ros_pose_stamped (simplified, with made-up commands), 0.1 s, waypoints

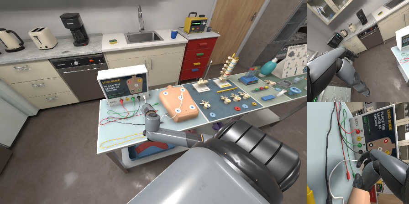R 491 -297 70, 22 -61 -76, 97 16 15, 8, tips 17 29 108, 25 64 109, 6 43 75, -13 40 67. L 521 294 598, 0 0 -100, -100 0 0, 96, tips 17 13 122, 29 -106 123, 6 -107 125, -18 -107 121. Base. Head -36 47. Camera 115 -47 662, 55 -40 -74, -59 -81 0
right_pose: {position: {x: 0.4908, y: -0.2972, z: 0.0701}, orientation: {x: 0.627, y: 0.699, z: -0.163, w: 0.304}}
right_gripper: {position: 0.0081}
right_thumb: {thumb_x: 0.0170, thumb_y: 0.0290, thumb_z: 0.1080}
right_index: {index_x: 0.0255, index_y: 0.0638, index_z: 0.1090}
right_middle: {middle_x: 0.0056, middle_y: 0.0434, middle_z: 0.0746}
right_ring: {ring_x: -0.0131, ring_y: 0.0400, ring_z: 0.0665}
left_pose: {position: {x: 0.5213, y: 0.2940, z: 0.5976}, orientation: {x: 0.707, y: -0.707, z: 0.000, w: 0.000}}
left_gripper: {position: 0.0960}
left_thumb: {thumb_x: 0.0169, thumb_y: 0.0127, thumb_z: 0.1219}
left_index: {index_x: 0.0291, index_y: -0.1060, index_z: 0.1235}
left_middle: {middle_x: 0.0056, middle_y: -0.1069, middle_z: 0.1246}
left_ring: {ring_x: -0.0180, ring_y: -0.1070, ring_z: 0.1210}
base: {forward: 0.0000, left: 0.0000, turn_left: 0.000}
head: {pan: -0.625, tilt: 0.828}

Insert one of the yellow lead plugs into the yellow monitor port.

right_pose: {position: {x: 0.4430, y: -0.2823, z: 0.0672}, orientation: {x: 0.715, y: 0.612, z: -0.200, w: 0.273}}
right_gripper: {position: 0.0090}
right_thumb: {thumb_x: 0.0169, thumb_y: 0.0291, thumb_z: 0.1080}
right_index: {index_x: 0.0253, index_y: 0.0639, index_z: 0.1090}
right_middle: {middle_x: 0.0056, middle_y: 0.0434, middle_z: 0.0747}
right_ring: {ring_x: -0.0133, ring_y: 0.0399, ring_z: 0.0666}
left_pose: {position: {x: 0.5211, y: 0.2944, z: 0.5982}, orientation: {x: 0.707, y: -0.707, z: 0.000, w: 0.000}}
head: {pan: -0.613, tilt: 0.825}
